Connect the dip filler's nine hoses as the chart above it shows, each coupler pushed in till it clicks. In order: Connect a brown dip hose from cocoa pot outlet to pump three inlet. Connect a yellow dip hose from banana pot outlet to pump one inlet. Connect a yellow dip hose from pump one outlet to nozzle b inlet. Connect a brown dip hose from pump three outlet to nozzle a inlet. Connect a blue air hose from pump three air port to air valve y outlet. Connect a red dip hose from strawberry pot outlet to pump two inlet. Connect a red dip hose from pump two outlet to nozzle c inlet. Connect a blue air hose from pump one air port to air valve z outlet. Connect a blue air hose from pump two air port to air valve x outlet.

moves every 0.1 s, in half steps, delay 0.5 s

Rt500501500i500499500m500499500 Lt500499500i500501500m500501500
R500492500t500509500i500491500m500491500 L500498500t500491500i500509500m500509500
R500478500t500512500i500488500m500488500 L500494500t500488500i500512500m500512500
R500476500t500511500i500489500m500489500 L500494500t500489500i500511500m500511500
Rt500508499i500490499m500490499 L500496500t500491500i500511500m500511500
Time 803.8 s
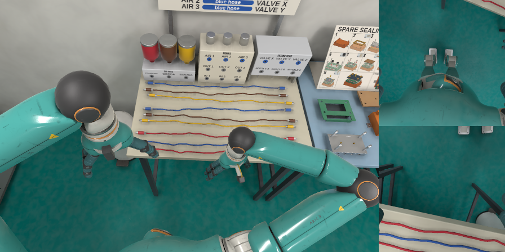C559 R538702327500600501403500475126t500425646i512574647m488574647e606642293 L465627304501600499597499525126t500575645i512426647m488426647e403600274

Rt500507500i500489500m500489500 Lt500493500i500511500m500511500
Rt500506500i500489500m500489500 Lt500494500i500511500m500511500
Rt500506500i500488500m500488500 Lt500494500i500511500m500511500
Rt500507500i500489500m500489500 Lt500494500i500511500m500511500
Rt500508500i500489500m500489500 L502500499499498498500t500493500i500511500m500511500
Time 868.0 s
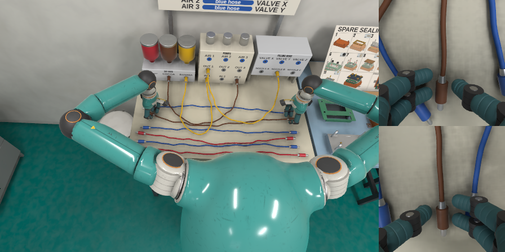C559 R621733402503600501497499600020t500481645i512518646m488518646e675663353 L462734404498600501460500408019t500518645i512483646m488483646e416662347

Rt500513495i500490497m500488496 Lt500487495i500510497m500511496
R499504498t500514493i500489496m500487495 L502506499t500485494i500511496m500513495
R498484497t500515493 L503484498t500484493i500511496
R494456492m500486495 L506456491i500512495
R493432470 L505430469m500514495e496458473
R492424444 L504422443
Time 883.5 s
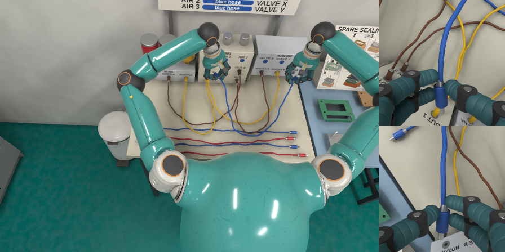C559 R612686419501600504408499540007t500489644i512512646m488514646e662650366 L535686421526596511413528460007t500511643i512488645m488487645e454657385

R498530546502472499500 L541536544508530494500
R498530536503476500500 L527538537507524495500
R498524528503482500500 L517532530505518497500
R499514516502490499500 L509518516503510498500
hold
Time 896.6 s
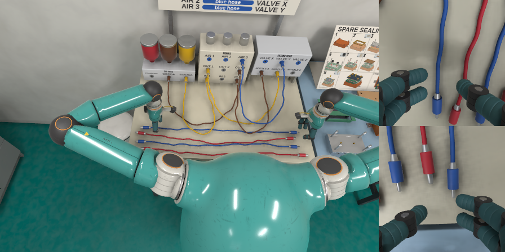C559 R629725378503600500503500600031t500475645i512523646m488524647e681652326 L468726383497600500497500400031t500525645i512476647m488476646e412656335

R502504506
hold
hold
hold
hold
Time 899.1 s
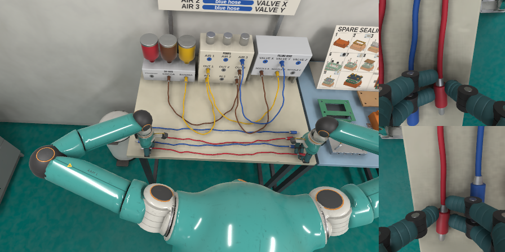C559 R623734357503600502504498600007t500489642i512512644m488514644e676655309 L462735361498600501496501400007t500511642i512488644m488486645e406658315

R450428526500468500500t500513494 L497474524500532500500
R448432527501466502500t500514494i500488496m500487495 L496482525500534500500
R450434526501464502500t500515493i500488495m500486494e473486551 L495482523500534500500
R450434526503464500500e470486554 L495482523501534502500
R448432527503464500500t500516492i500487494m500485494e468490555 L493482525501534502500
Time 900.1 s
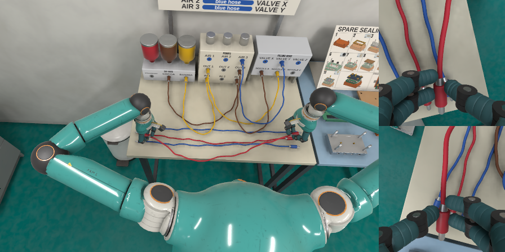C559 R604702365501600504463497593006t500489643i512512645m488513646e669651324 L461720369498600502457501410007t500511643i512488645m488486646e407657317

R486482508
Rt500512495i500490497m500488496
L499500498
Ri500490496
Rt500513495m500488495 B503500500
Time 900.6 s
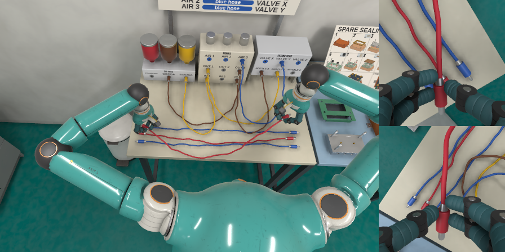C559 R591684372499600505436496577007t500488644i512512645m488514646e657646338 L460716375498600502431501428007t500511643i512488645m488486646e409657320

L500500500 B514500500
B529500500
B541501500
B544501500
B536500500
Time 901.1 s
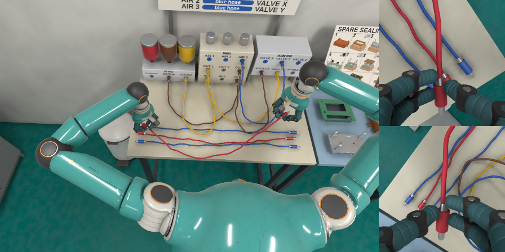C559 R590683373500600505434496575007t500488644i512512646m488513646e655646340 L460715376498600502430500429007t500511643i512488645m488486646e409658321

B519500500
hold
hold
hold
hold
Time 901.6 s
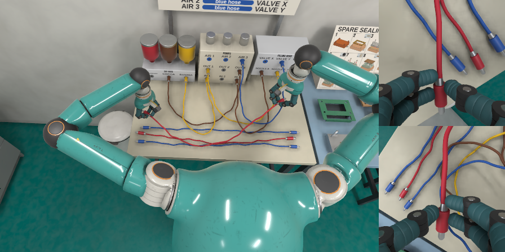C559 R590684393500600504434497575007t500489644i512512646m488513646e655646359 L460716396498600502430500429007t500511643i512488645m488486646e409658340

hold
hold
hold
R483502517500490500500 L497502517500510500500
R464504538500480500500 L497504537500520500500
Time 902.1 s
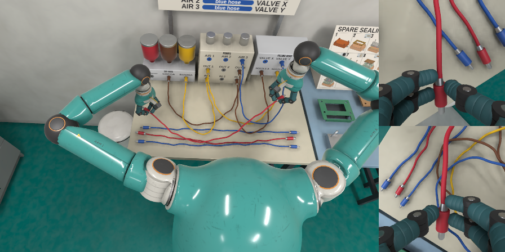C559 R590683392500600505434496575007t500489644i512512646m488513646e655646360 L460715395498600502430501429007t500511643i512488645m488486646e409658341

R445506557500472500500 L495506555500528500500
R436504565503466500500 L495504565501532502500
R431506569504464502500t500514493i500488495m500486494 L494504568501536502500
R430506570504462502500t500516492i500487495m500485494 L496506570501536502500
R430506570503462500500t500518491i500485494m500483493 L496506570501536502500
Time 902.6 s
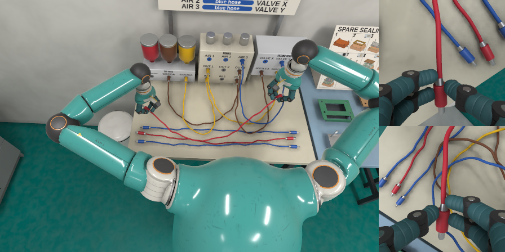C559 R588684395499600504431496572007t500489644i512512646m488513646e654646361 L460716398498600502426500432007t500511643i512488645m488486646e409658342

R428506571503462500500e421502537 L494506571501538502500
R429506573504462502500e417498532 L493506569502538499500
R431508572504462502500t500518491i500485493 L494506568503536500500
R436526568504464502500 L495510565501536502500
R444550562503466500500 L497516561501534502500
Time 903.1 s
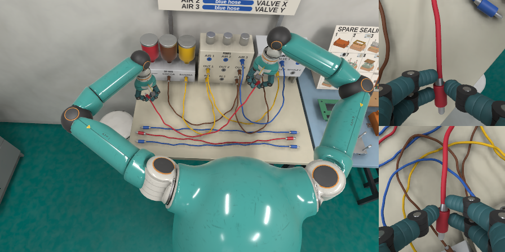C559 R570685413497600505412495546006t500489644i512511646m488513646e637649375 L458717415499600502409500458007t500511643i512488645m488486646e414664353

R463578548503474500500 L498522546501526502500
R482596533503482500500 L499524530503518500500
R492604523501486502500 L499524523503514500500
R494602519501488502500e496548505 L500524520501512502500
R494590516501490502500t500516492i500487494m500485494 L500524517500510500500
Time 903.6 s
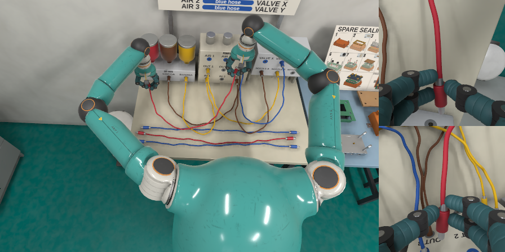C559 R550692433494600504401494511006t500489644i512511646m488513647e610652385 L457720435500600502400500494007t500511643i512488645m488486646e425670366

R495572513503492500500t500517491i500486493m500484493 L499518513500508500500
R495556511503492500500t500518491i500485493m500483493 L500514510501506502500
R496544508t500513494i500489495m500487495 L500510507501504502500
R499526506500498500500t500512495i500490496 L501506504
hold
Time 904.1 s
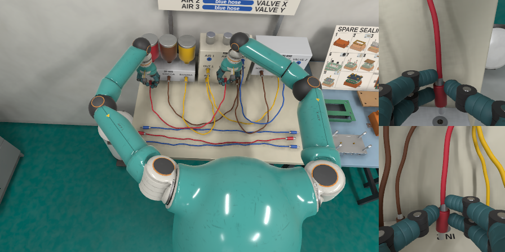C559 R547718439493600504400493498006t500489644i512511646m488513647e606666387 L456727442500600503400500507007t500511643i512488645m488486646e430673370

Rm500488495 L500500500
hold
hold
hold
R500500514500494500500t500514493i500488495m500487494 L499500513502504499500t500484492i500514495m500516494
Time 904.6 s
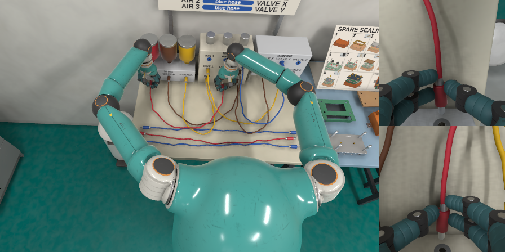C559 R546728441493600505400494494007t500489644i512511646m488513647e605671387 L456729443500600503401500511007t500511643i512488645m488486646e431674371

R500498527501490502500t500515493m500486494 L500500524502506499500t500482491i500515494m500517493
R499498526t500516492 L500500524i500516494
R500500520502498499500 L500498517i500516493m500518493
R499500516 L500498514503500500500
R500498514 L500500514
hold
Rt500518491i500485493m500484493
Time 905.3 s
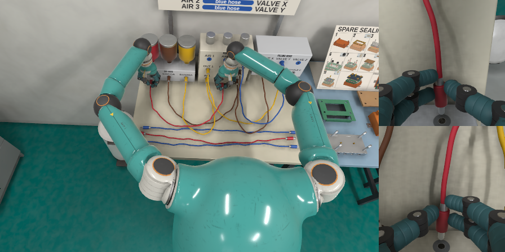C559 R546728444493600505401493490006t500489644i512511646m488513647e602671387 L456729446501600504401500513007t500511643i512488645m488486646e433675373

Rt500520489i500483492m500482492 L501500504t500481490m500518492
Rt500522488i500482491m500480491
R500500507t500524486i500480490m500478490 L500500507t500479489i500518492m500520491
R500498517507500500500t500526485i500479489m500477489 L500500517t500477487i500520491m500521490
R500496527513500501500i500478489 L501500526503500500500m500522490
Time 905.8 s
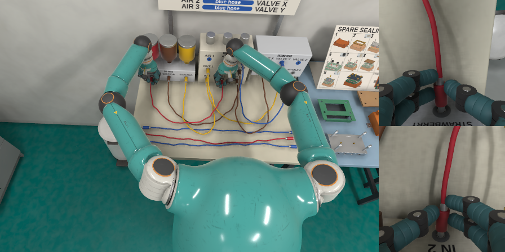C559 R546727447493600505401494489006t500489644i512511646m488513647e598671387 L456729449501600504401500513006t500511643i512488645m488486646e436675375

R501498526t500526485 L501500526t500477487
R503500525 L503500525
R501502519
Rt500510495i500490496m500487494 L502502513
R507510503502502499500t500505498i500494498m500491496 L502502506e493492497
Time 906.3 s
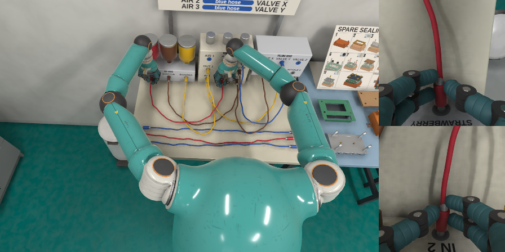C559 R546727449493599507401494488005t500489644i512511646m488512646e598671387 L456729450500600504401500513006t500510643i512488646m488486646e438675376

R507510493t500502500i500497500m500494498 L500502497
Rt500499501i500499500m500496499 L500502497
Rt500495503i500502501m500499500
R505508497t500491504i500504501m500502501
Rt500493506i500500503m500505502
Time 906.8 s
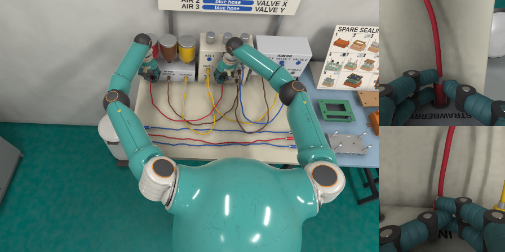C559 R545726451492599510401494488000t500502638i512502642m488505643e596670387 L456729452500600504401500513006t500510643i512488645m488486646e440674377

Ri500500502m500504502
Rt500483506i500509502m500507501
R503504500t500471506i500516501m500512501
R500502500t500467505
R504502499t500467505i500510500
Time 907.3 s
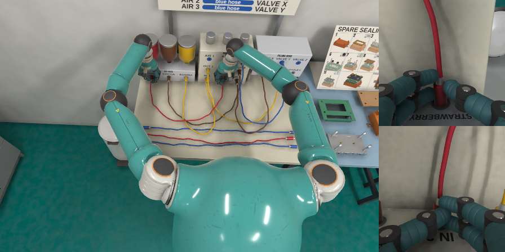C559 R546726450492599511401494489000t500501639i512505644m488506645e600670387 L456729452500600506401500513006t500510643i512489645m488486646e438673376

Rt500491501 L502500499
R503504498t500505500
R505510497t500510500
Rt500507499
R502502499
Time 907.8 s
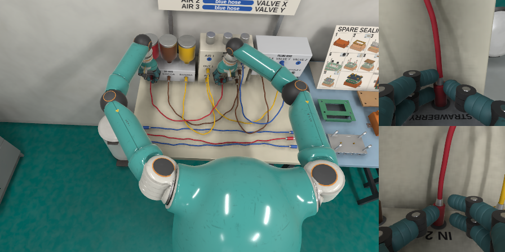C559 R546726450493599511401494489019t500481645i512517647m488518647e599670387 L456729452500600506401500513006t500510643i512489645m488486646e438673376

hold
Rt500501500
Rt500504500i500496500m500495500
Ri500495500m500494500
Rt500505500
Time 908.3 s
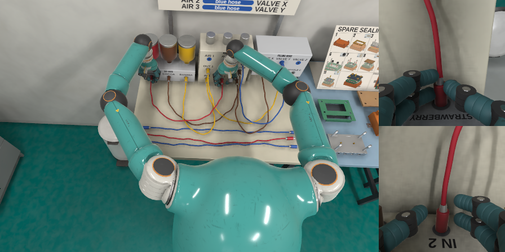C559 R546727449493599511401494489028t500476646i512521647m488521647e600671387 L456729452500600506401499513006t500510643i512489645m488487646e437673376

Rt500505500i500495500m500494499
Rt500505500i500495500m500494499
Rt500505500i500495500m500494500
Rt500505500i500495500m500499500
Rt500502500i500495500
Rt500499500i500495500m500501499
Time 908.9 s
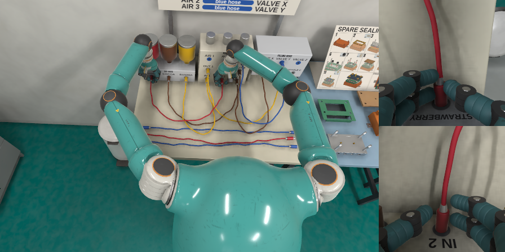C559 R546727449493599511401494489016t500483645i512516647m488515647e601671387 L456729452500600506401500513006t500510643i512489645m488486646e437673376

R500502500i500494499
Ri500493499
Ri500493499
Rt500505498i500496498m500497499
Rt500516493i500488494m500489496
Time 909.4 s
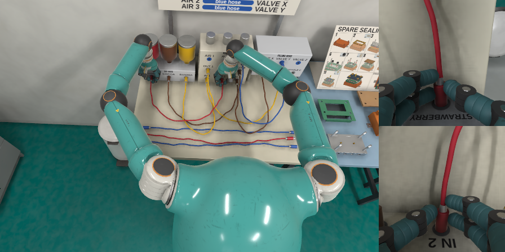C559 R546727449493599511401494489009t500486646i512512647m488514647e601671387 L456729452500600506401499513006t500510643i512489645m488486646e437673376

Rt500526486i500480489m500481491
Rt500523488i500481490m500483493
Rt500519490i500483492m500486494
R501498504t500515493i500487494m500490496 L500500503
R500498510t500511496i500490496m500493498 L502500506
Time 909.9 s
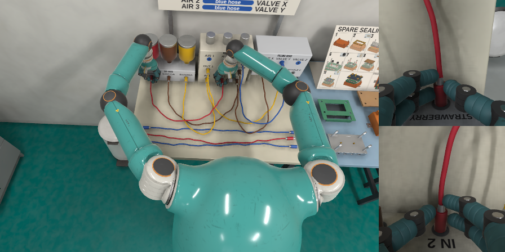C559 R546727449493599511401494489009t500485646i512509647m488513646e600671387 L456729452500600506401500513006t500510643i512489645m488486646e437673376

R501498512t500507498i500493497m500496499 L500500507
R500498514t500504499i500495498m500498500 L501502509
hold
R501502509
R500504497 L501500504
R501504492m500498499 L500500500
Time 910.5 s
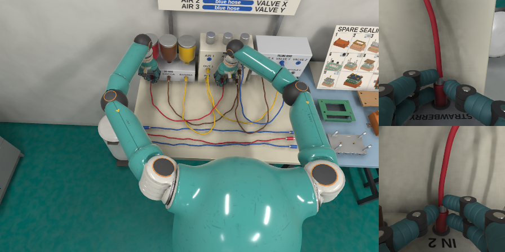C559 R546727449493599510401494489005t500488645i512509647m488511646e600671387 L456729452500600505401500513006t500510643i512488645m488486646e438673376

R500504493
hold
hold
R500502497t500503499i500495498m500499499 L500500500t500480489i500517492m500520491
R500498500t500497500i500503499m500504500 Lt500493496i500506496m500508495
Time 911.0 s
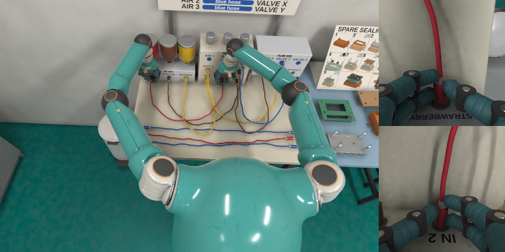C559 R546727450493599511401494489006t500487645i512510647m488511646e599671387 L456729452500600505401500513006t500510643i512488646m488486646e438673377

Rt500490500i500511499m500510500 Lt500508501i500493500m500495499
R500494497t500488501i500513500m500511501 L500494497t500514503i500488501m500490500
R503470488e514476500 L499470488t500515503i500487502m500489501
R505440477500502500500t500495500i500506500 L498448477500498500500i500491501m500492501
R513416463500508500500 L497450465499492498500t500504501i500497501m500497501
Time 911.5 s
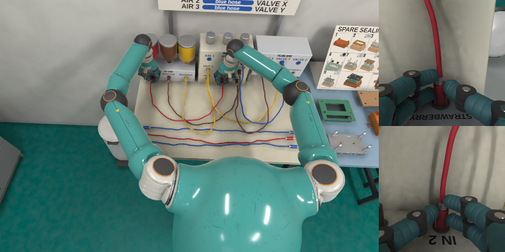C559 R546727449493599511401494489007t500488645i512510647m488512646e600671387 L456729452500600505401500513006t500511643i512488645m488486646e438673376

R522408455498514501500 L498468460499484498500
R529404455497520500500m500501500 L499484457499480498500t500499500i500501500m500501500
R532404455497524500500 L500494456499478498500
R537406452497528500500e546450482 L498500450499474498500
R542418445496530501500e549454480 L498500445499470498500
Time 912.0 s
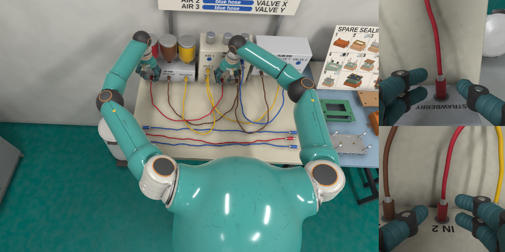C559 R547718446493599511401494490029t500476646i512523647m488522647e603666387 L456722448500600506401500512033t500526646i512476647m488476646e435671374

R549452441496534501500e556472479 L498502442497466500500
R552482438496538501500e563486477 L498502442499464498500
R555506439496538501500 L499506440499462498500
R553512440496538501500 L497502441499462498500
R553518440496540501500 L499504440496462498500
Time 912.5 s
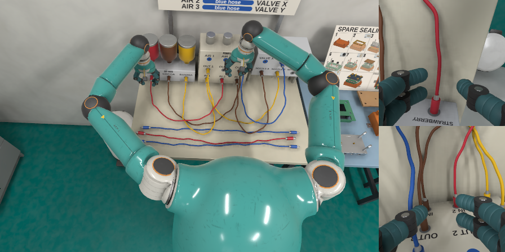C559 R556692433495599511401494511031t500476645i512523646m488523647e616654384 L456719436500600506400500491032t500525646i512476647m488476647e426669366

R553516440496540501500 L497504441498460497500
R555518439496538501500 L497504441499460498500
R553518440496538498500 L497504441499462498500
R553518440494540499500 L497504441499462498500
R553522443496540501500 L498504442499462498500
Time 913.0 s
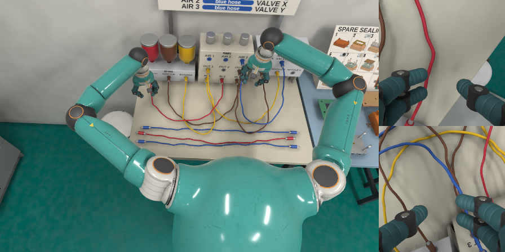C559 R570690417498599510411493545031t500476645i512523646m488524647e633650378 L455719420498600505409501458032t500525646i512477647m488476647e416666356

R552530446496538501500 L499506447497462500500
R554538449497538500500 L500508451497462500500
R553548454497538500500 L497510455498462497500
R554554459497538502500 L497510458499462498500
R554558459497538502500e546506440 L498512460499462498500
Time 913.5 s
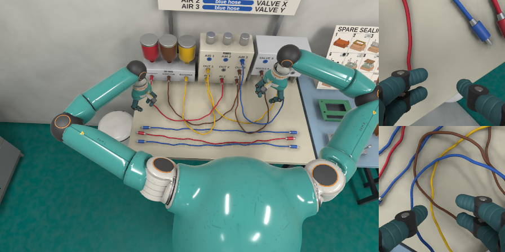C559 R586695399501600507435495576031t500476645i512523646m488524647e652652365 L455720402498600504433502426032t500525646i512477647m488476647e409661342

R554558459496538501500e540504439 L499512461499462498500
R553560460496540501500e536502440 L498512460499462498500
R553560460497538500500 L498512460499462498500
R549552462498536501500 L497508465499464498500
R543548467497532500500 L498510470499468498500
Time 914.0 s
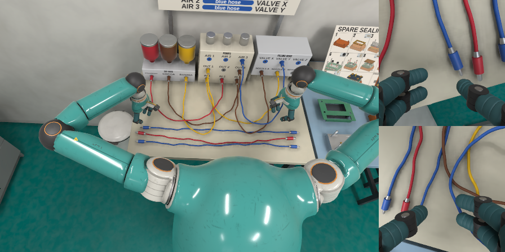C559 R599707388502600505463496593031t500476645i512523646m488524647e663654354 L454722391497600503459501409032t500525646i512477647m488476647e407657335

R526528481499518498500 L499506481500482500500
R508510494500506500500
hold
L501500502499500498500
R500500500
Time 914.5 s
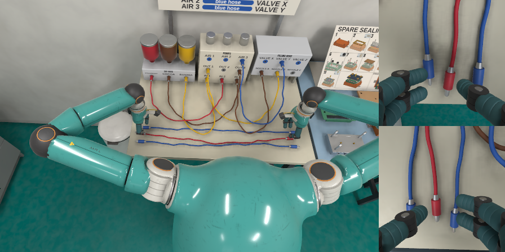C559 R613722378502600501497499600031t500476645i512523646m488524647e673654338 L454725381497600501493501400032t500525646i512477647m488476647e405652328

hold
R500504500500498500500t500504500i500496500m500496500 L500502500500504500500t500495500i500504500m500504500
R497520500500492500500i500495500m500495500 L496518498501516502500t500494500i500505500m500505500
R493536500500488500500t500504500m500495500 L497538495501528502500i500505500m500505500
R494544499500490500500t500501500i500499500m500499500 L498546497500522500500t500498499i500502499m500502499
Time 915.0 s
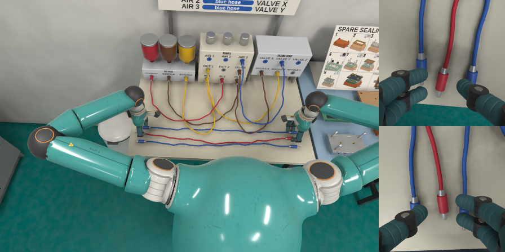C559 R615724376503600501502499600031t500476645i512523646m488524647e674654334 L454726379498600501498501400032t500525646i512477647m488476647e405651326

R497542500t500506499i500496499m500495499 L500542500t500491497i500507498m500507498
R500528500t500502500i500498500m500498500 L500526500500502500500t500496499i500502500m500502500
Rt500506498i500495499m500494498 Lt500492498i500506499m500506499
Rt500513495i500490497m500490496 Lt500489496i500508497m500508497
Rt500518493i500486495m500486495 Lt500491497i500508498
